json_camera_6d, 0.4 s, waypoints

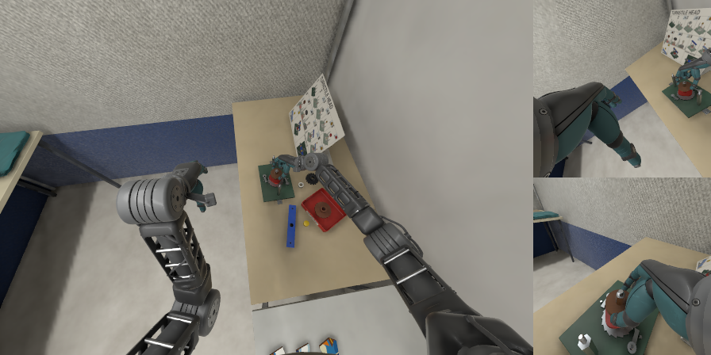R 49 -25 855, -42 60 68, -46 -79 41, 30, tips 15 15 124, 15 76 125, 6 44 63, -10 43 56. L -182 32 508, 0 46 89, 15 88 -45, 96, tips 15 12 123, 21 -106 124, 4 -106 125, -13 -107 122. Base. Head -9 63. Camera 847, 0 -46 -89
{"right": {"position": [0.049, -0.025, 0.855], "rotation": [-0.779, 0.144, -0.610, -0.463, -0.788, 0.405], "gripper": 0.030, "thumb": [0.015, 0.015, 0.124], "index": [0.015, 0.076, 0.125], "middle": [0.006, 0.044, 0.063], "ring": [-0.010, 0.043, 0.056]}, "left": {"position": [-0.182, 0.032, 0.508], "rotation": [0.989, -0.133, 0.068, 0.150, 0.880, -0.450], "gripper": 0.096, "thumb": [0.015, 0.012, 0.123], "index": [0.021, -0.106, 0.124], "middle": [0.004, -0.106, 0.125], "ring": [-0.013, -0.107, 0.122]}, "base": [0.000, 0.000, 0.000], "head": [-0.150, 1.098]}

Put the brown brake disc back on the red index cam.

{"right": {"position": [0.049, -0.018, 0.871], "rotation": [-0.780, 0.145, -0.609, -0.462, -0.789, 0.404], "gripper": 0.015, "thumb": [0.015, 0.033, 0.121], "index": [0.016, 0.058, 0.122], "middle": [0.006, 0.045, 0.063], "ring": [-0.010, 0.044, 0.056]}, "left": {"position": [-0.182, 0.032, 0.508], "rotation": [0.989, -0.134, 0.068, 0.150, 0.880, -0.450], "gripper": 0.096, "thumb": [0.015, 0.012, 0.123], "index": [0.021, -0.106, 0.124], "middle": [0.004, -0.106, 0.125], "ring": [-0.013, -0.107, 0.122]}, "base": [0.000, 0.000, 0.000], "head": [-0.150, 1.097]}
